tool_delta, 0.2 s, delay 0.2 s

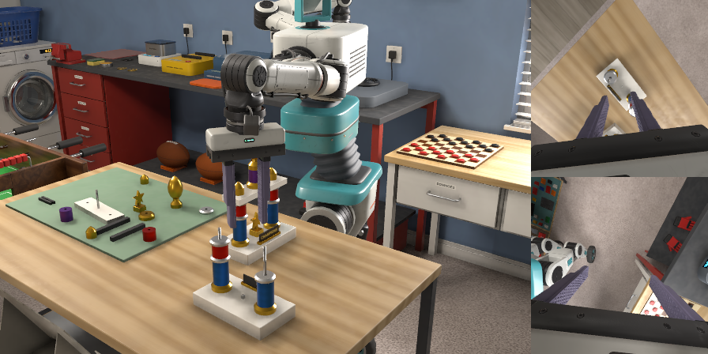R 275 414 2231, 0 100 0, 40 0 92, 128. L -38 442 963, 0 100 0, -95 0 -30, 46. Base. Camera 1506, 0 35 94, 100 1 0

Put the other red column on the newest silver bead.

R500500500 L415550517500499500500
